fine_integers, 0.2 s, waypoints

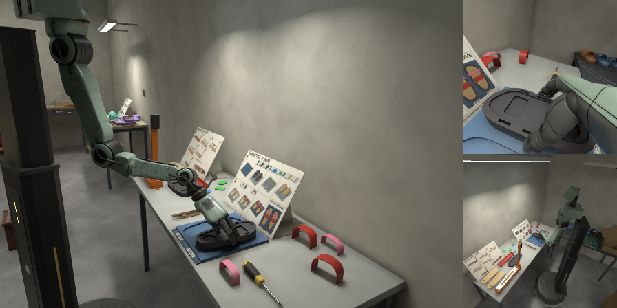R 346 -544 53, 38 -15 -91, -37 -93 0, 102, tips 19 -3 149, 30 118 150, 8 118 150, -13 51 68. Base. Camera -451 -1214 644, 75 61 -26, 64 -77 1
34628,-54422,5261,29470,-5610,6214,10192,1861,-327,14891,3046,11769,14975,832,11780,14973,-1346,5071,6791,0,0,0

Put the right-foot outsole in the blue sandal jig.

34523,-54487,4343,29406,-5707,6092,8729,1996,2459,15024,2967,10325,15150,754,10546,14957,-1344,5074,6783,1,0,0
